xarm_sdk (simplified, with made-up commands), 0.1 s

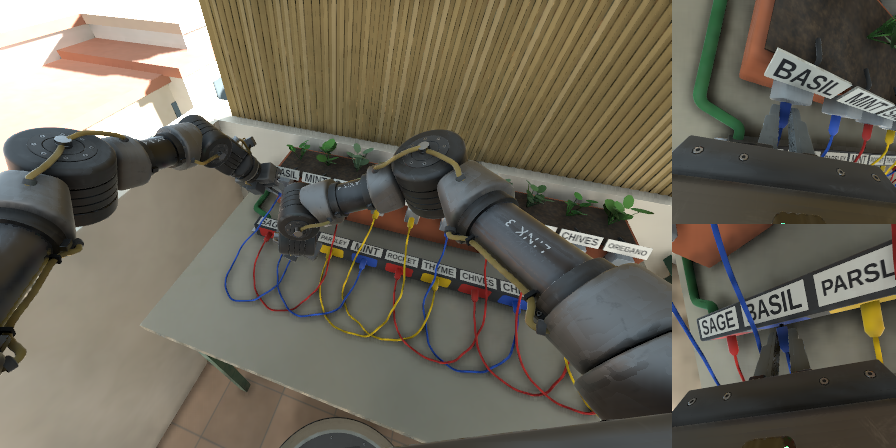R 599 54 39, 55 9 -83, -38 -86 -34, 13. L 748 96 113, 31 -46 -83, -38 -86 34, 13. Base. Camera 124 -6 650, 66 -6 -74, -10 -100 0
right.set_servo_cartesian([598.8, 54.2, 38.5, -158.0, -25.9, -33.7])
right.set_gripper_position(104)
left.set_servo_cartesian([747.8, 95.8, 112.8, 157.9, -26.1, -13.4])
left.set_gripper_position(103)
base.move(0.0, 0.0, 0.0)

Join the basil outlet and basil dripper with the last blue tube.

right.set_servo_cartesian([614.1, 47.9, 37.8, -157.5, -26.9, -34.3])
right.set_gripper_position(0)
left.set_servo_cartesian([759.4, 90.9, 112.5, 157.8, -26.8, -13.0])
left.set_gripper_position(0)
